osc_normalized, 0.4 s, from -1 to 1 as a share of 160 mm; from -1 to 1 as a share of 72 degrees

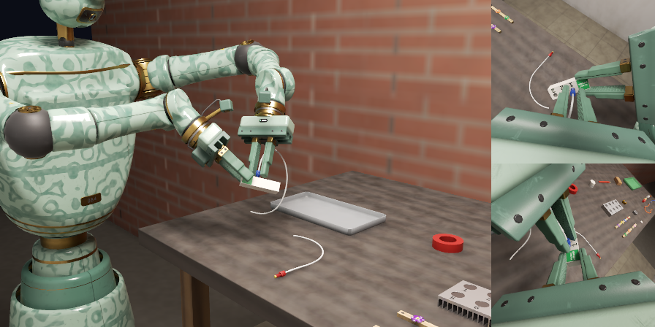R 612 84 147, 70 29 -65, 68 -53 50, 24. L 623 114 155, 22 -55 -80, -96 -28 -6, 17. Camera 1296 -704 436, -64 73 -24, 76 65 -1

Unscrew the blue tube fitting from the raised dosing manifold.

[0.000, 0.000, 0.000, 0.000, 0.000, 0.000, 1.00, 0.001, 0.004, -0.003, 0.000, 0.000, 0.000, 1.00]
